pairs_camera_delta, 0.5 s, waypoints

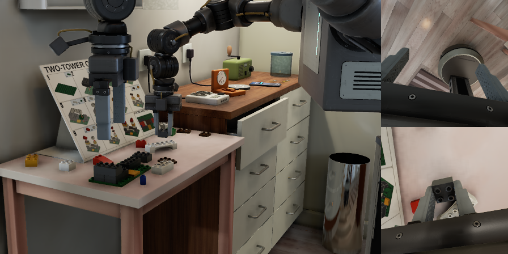R -87 14 1625, -2 97 23, 99 5 -13, 31. L -135 -6 869, -1 97 24, 7 -23 97, 110. Base. Camera 441, 1 -97 -24

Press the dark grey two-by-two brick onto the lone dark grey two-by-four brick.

R: position x=-54 y=+23 z=-198 rotation rx=-0.3 ry=+11.7 rz=+2.9 grip=-30 | L: position x=+0 y=+1 z=-1 | base forward=+0 left=+0 turn_left=+0.0
